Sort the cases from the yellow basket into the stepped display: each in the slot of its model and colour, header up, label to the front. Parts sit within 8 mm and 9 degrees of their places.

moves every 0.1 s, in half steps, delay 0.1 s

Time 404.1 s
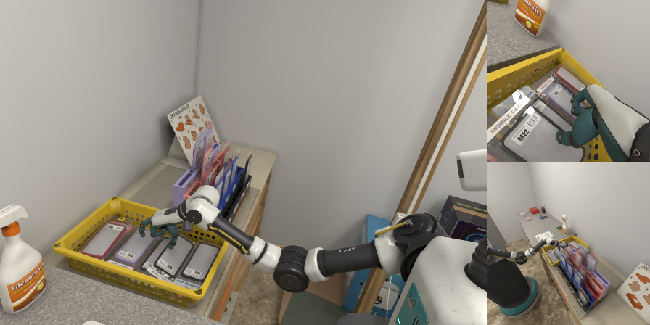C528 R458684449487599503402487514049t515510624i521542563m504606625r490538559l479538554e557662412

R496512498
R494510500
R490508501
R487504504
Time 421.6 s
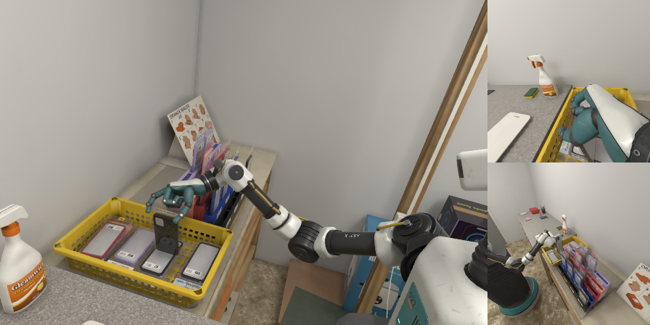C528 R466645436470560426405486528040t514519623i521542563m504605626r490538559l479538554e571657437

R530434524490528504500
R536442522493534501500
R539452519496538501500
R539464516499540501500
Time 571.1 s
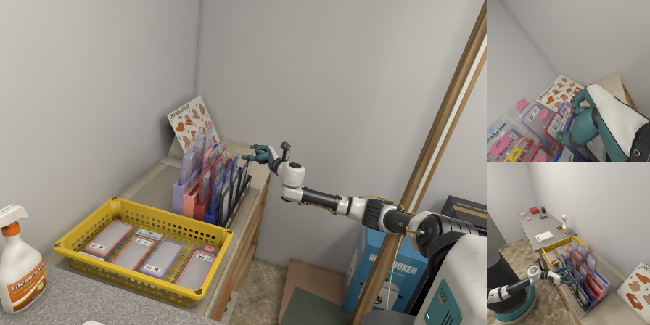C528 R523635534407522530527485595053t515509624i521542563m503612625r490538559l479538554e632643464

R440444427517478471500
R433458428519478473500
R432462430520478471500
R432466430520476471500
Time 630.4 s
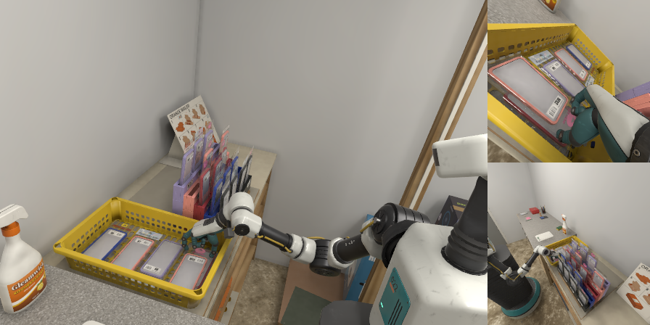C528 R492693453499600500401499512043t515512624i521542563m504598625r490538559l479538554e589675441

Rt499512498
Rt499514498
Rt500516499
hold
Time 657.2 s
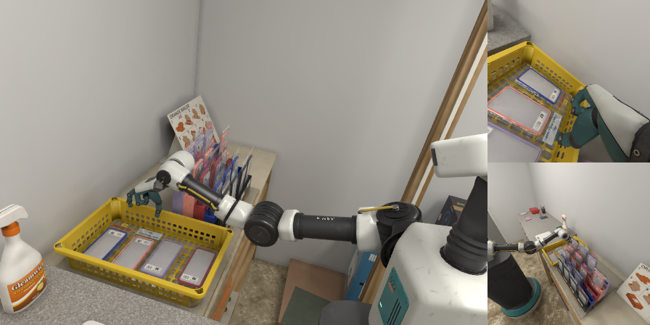C528 R443671470500600500403500526053t515508624i521542563m504609625r490538559l479538554e534638427

hold
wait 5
R511498479
R521500457
R532506431501496501500
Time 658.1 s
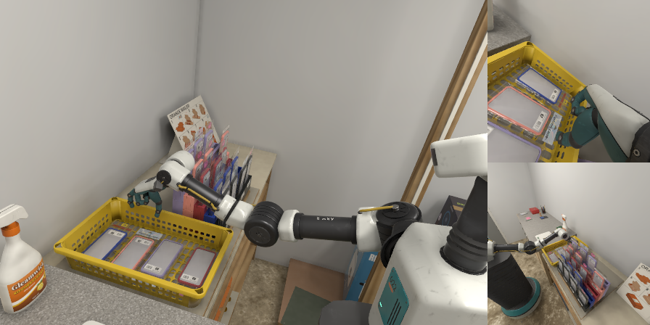C528 R443671469500600500404500526050t515509624i521542563m504606625r490538559l479538554e535639426

R539506417
R545512403500494500500
R545514401499494499500
R547522396499492499500
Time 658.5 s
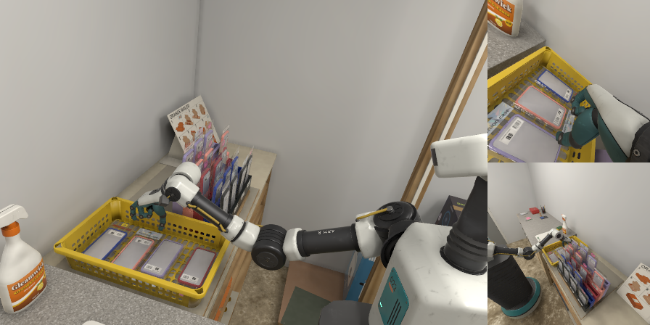C528 R450673454499600501403499524050t515509624i521542563m504606625r490538559l479538554e542655421

R544530399500490500500
R537548416500490500500
R528562438500490500500
R515564468
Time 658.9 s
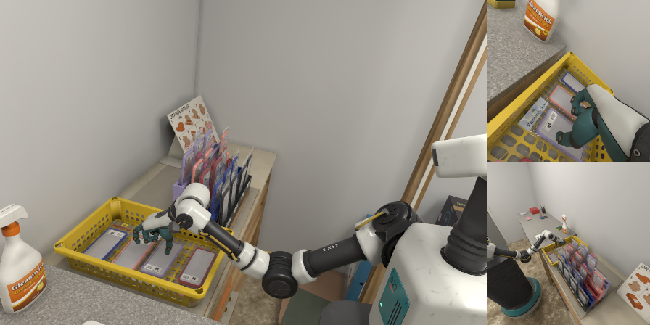C528 R458680434499600501402499518050t515509624i521542563m504606625r490538559l479538554e550668409

R506558489
R501544499
R500532500
R499520499
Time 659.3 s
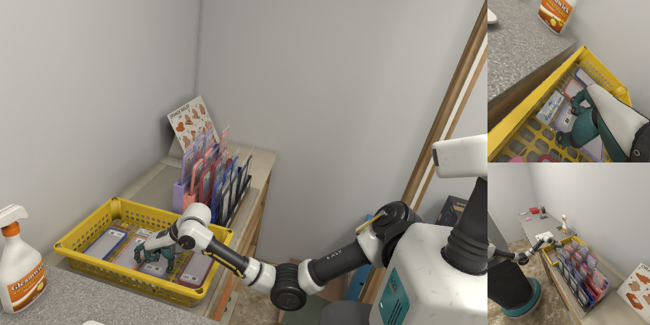C528 R460692431499600501401499515050t515509624i521542563m504606625r490538559l479538554e555673406

R503514497
R507506496
R510500496
R512496495
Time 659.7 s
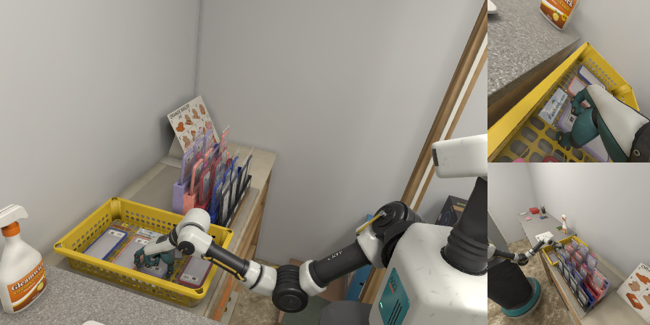C528 R460696431499600501401499515050t515509624i521542563m504606625r490538559l479538554e557674406

R512496495m501500500
hold
R503494497
R501486499
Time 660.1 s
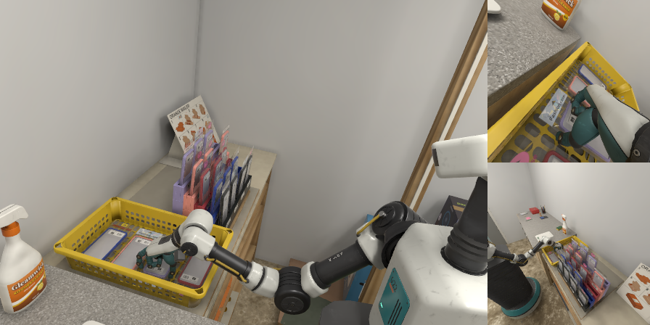C528 R462696430499600501401499515050t515509624i521542563m504606625r490538559l479538554e558675406

R500480494m499500500
R496480474500496500500
R494488454500494500500
R494494460
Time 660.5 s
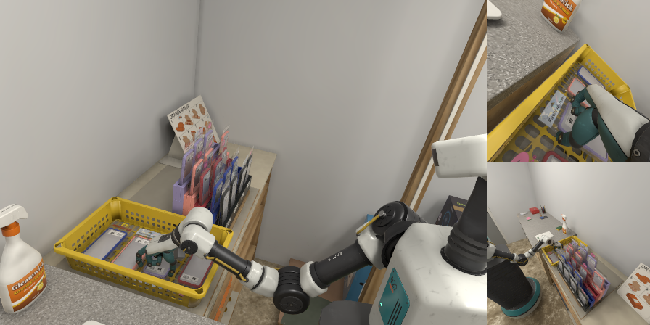C528 R462694429499600501401499515050t515509624i521542563m504606625r490538559l479538554e557674405

hold
R500498497
R503500500
hold
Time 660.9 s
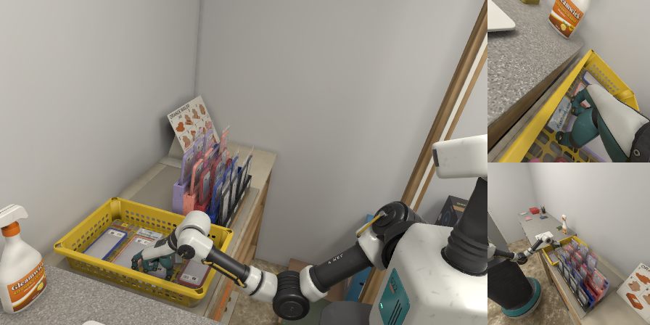C528 R461693424499600501401499513050t515509624i521542563m504606625r490538559l479538554e556674401

hold
hold
R501496499
R500498500499498499500
R500504500
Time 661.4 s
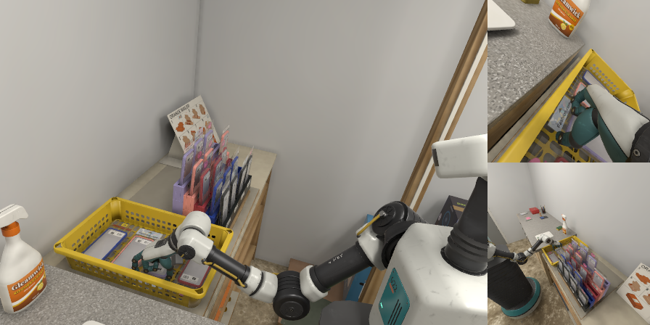C528 R461694424499600501401499513050t515509624i521542563m504606625r490538559l479538554e556674401

R501512499
R503512497
R503508497
hold
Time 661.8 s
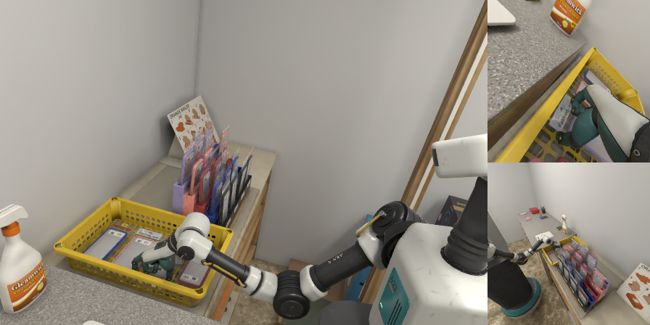C528 R461696424500600500401500512050t515509624i521542563m504606625r490538559l479538554e556675401

hold
Rm501500500
Rm501500501
Rm502500501
Rm501499501
hold
R500498500m500499500
Rm499499500
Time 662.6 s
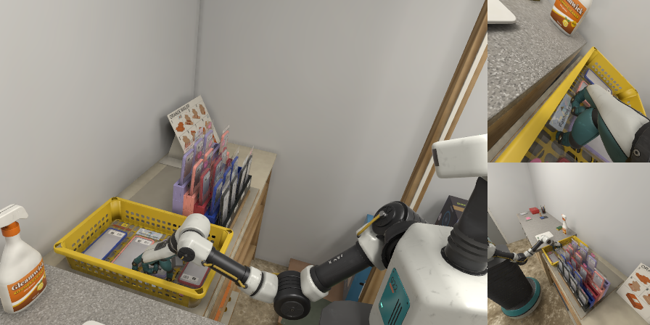C528 R461696424499600500401499512050t515509624i521542563m505606626r490538559l479538554e557675401

R501498499m498499499
hold
Rm498500499
R501498499m499501500
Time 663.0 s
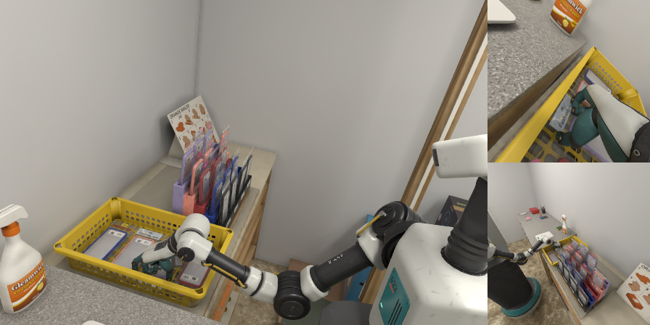C528 R461697424500600500401500512050t515509624i521542563m503606625r490538559l479538554e557675402

hold
Rt500506500m501489501
Rm501489501
hold
Rt500506500
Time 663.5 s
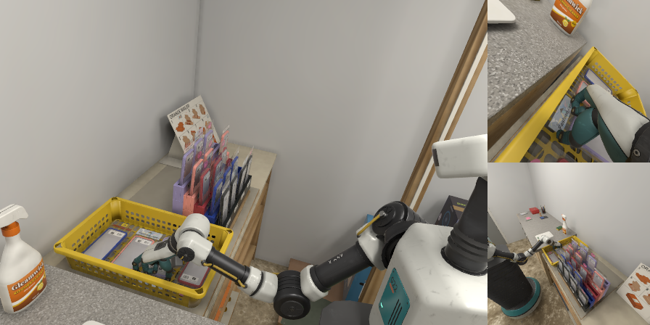C528 R461697424499600500401499512043t515513624i521542563m503599625r490538559l479538554e557675402

Rt500507501
Rt500508501
Rt500509500
Rt500509500
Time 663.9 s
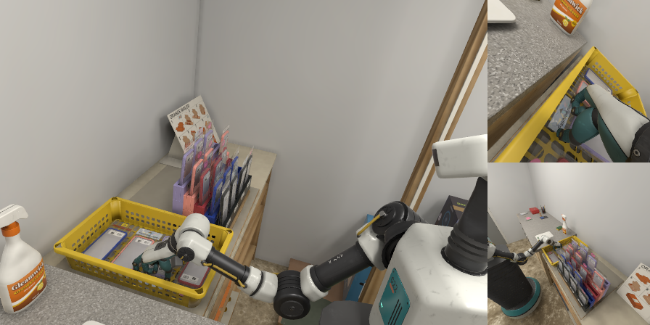C528 R461697424500600500401500512042t515515625i521542563m503600625r490538559l479538554e557675402

Rt500508499
hold
hold
R500488500494500503500
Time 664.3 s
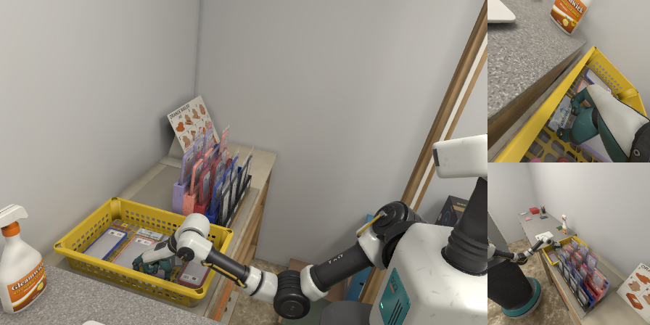C528 R461697424500600500401500512041t515516625i521542563m503601625r490538559l479538554e556675402

R501478501490500504500
R501466504483500505500
R503458506476502506500
R500450506471502507500
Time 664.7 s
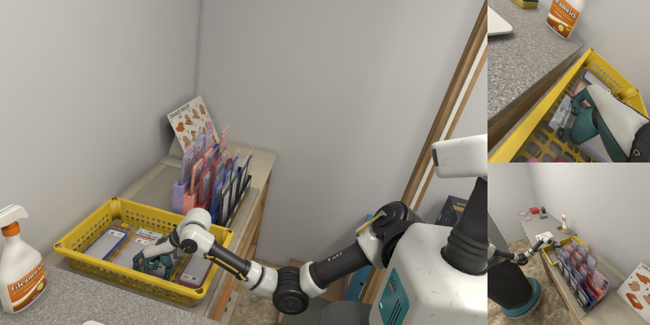C528 R461693425498600491401499512041t515516625i521542563m503601625r490538559l479538554e557674405

R497450505471504507500
R496452504471504507500
R494454503471506507500
R492458494474506507500
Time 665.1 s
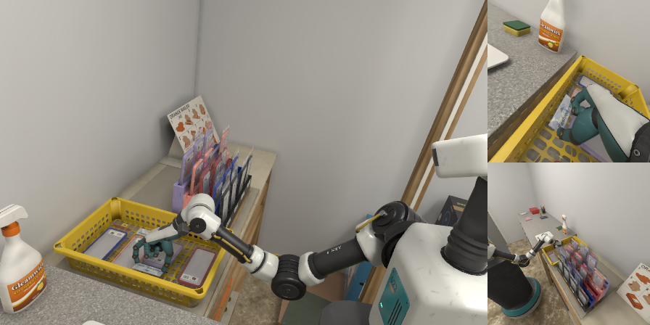C528 R460684425493595471401497515041t515516625i521542563m503601625r490538559l479538554e556672414

R491464484478504506500
R489482470
R489496464500502500500
R492504470
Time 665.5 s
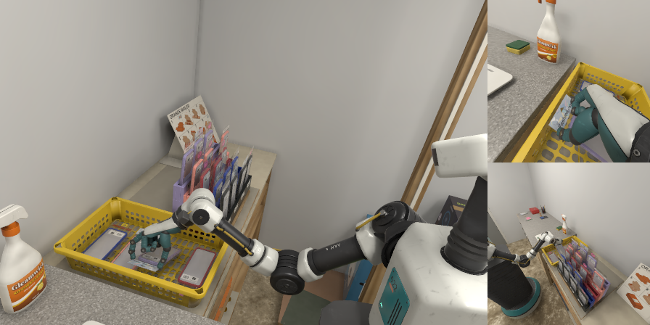C528 R457678421489591460402496518041t515516625i521542563m503601625r490538559l479538554e556671417

R498500486
hold
hold
hold
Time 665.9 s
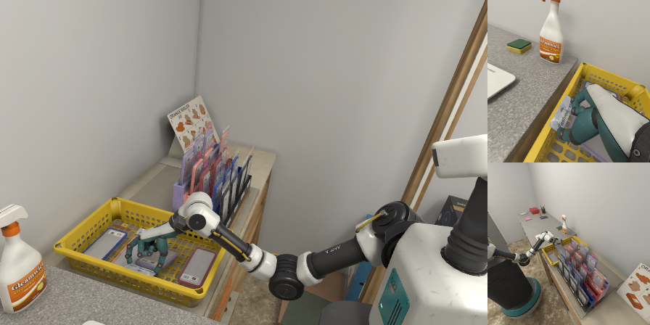C528 R456679419489592461402496519041t515516625i521542563m503601625r490538559l479538554e555671413

hold
Rt500492500m500507499
Rt500481499m500511498
Rt502482499
Rt500486498m500508498
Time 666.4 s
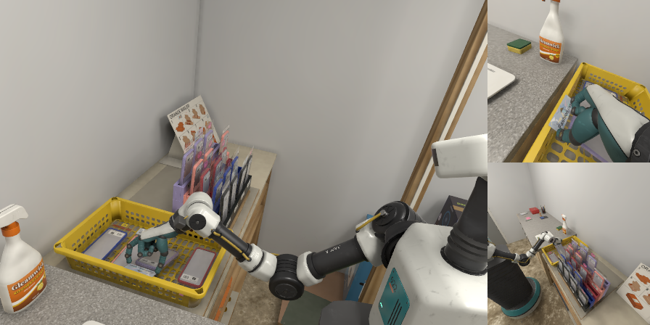C528 R456679419489592461402496519049t515510625i521542563m503607625r490538559l479538554e555671413

Rt499499499m500504500
Rt499505500
Rt499507501m501501501
hold
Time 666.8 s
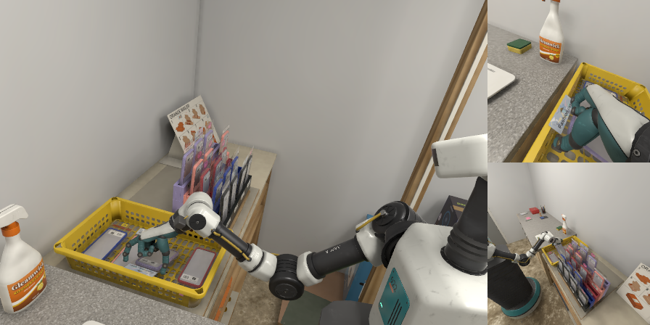C528 R456679419489592461402496519063t515500624i521542563m503615623r490538559l479538554e555671413

hold
R503498495507500499500
R503498492513500496500t500501500
R502498487517500495500
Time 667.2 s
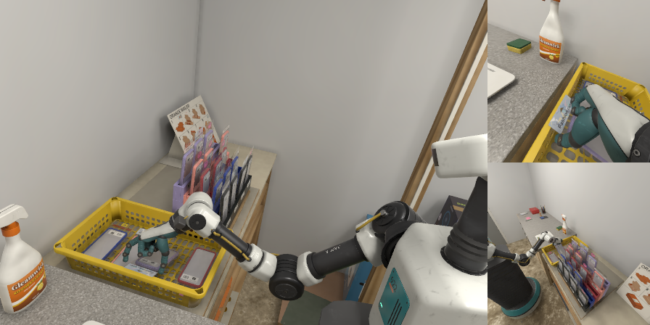C528 R456679419489592463402496519059t515505625i521542563m504615624r490538559l479538554e554671413

R502498487520500495500
R501500486520498495500
R501500486520498495500
R502500487522500494500
